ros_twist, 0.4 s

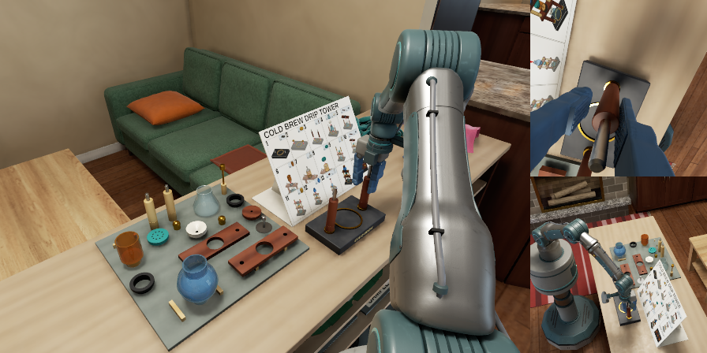R 546 -438 116, 0 1 -100, -97 -26 0, 34. Base. Camera -33 223 713, 73 -39 -56, -47 -88 0

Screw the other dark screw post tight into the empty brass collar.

twist: {linear: {x: 0.007, y: -0.006, z: 0.000}, angular: {x: 0.00, y: -0.01, z: 0.72}}
gripper: {position: 0.020}
cmd_vel: {linear: {x: 0.000, y: 0.000}, angular: {z: 0.000}}
